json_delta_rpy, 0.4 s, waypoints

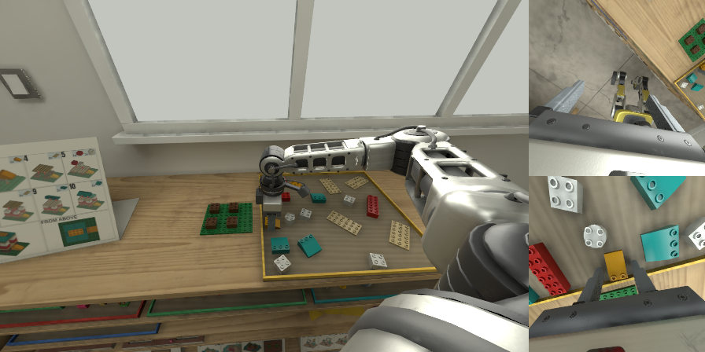R 413 -268 32, 0 0 -100, -82 57 0, 49. L 338 221 397, 0 0 -100, 0 -100 0, 110. Base. Head -33 35. Camera 114 -48 456, 69 -45 -57, -54 -84 0

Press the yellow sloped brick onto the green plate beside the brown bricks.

{"right": {"position": {"x": 0.0, "y": 0.0, "z": -7.2}, "rotation": {"roll": 0.0, "pitch": -0.1, "yaw": 0.0}}, "left": {"position": {"x": 0.1, "y": -0.1, "z": 0.0}}}
